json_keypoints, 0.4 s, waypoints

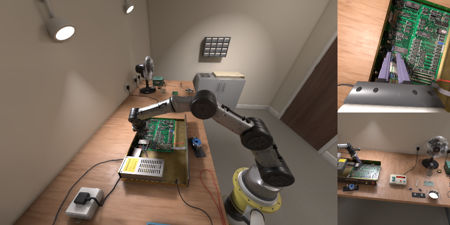R 558 234 73, 36 -26 -89, -57 -82 1, 16. Camera 68 443 576, 64 -53 -56, -64 -77 0
{"arm": {"points": [514.2, 265.7, 179.9, 568.1, 248.8, 72.5, 547.7, 219.5, 72.8]}}

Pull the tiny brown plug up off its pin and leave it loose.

{"arm": {"points": [517.9, 262.1, 160.2, 572.5, 245.9, 53.1, 552.0, 216.6, 53.1]}}
